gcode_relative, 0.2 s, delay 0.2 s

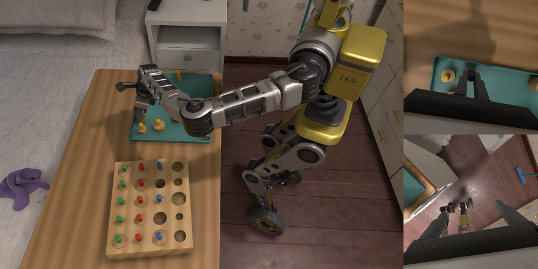R 379 -270 250, 0 0 -100, 0 -100 0, 110. L 571 325 56, 29 12 -95, 39 -92 0, 14. Base. Camera 13 878 923, 28 -53 -80, -89 -46 -1

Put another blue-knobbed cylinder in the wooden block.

T2 G91 G1 X-0.9 Y0.7 Z35.1 A0.0 B0.0 C0.0 S0.4
